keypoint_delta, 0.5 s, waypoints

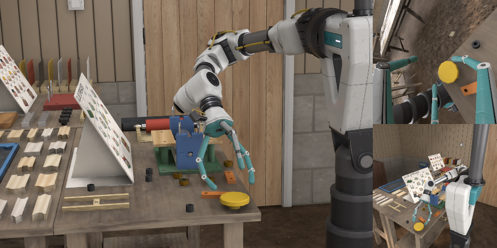R 110 505 1480, 24 68 -69, -20 73 65, 104, tips 0 -58 199, 50 29 199, -50 29 199. Base. Camera 588, -1 24 97, 100 2 0

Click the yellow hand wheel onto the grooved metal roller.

R503541498494500500497495493t500499500i500500500
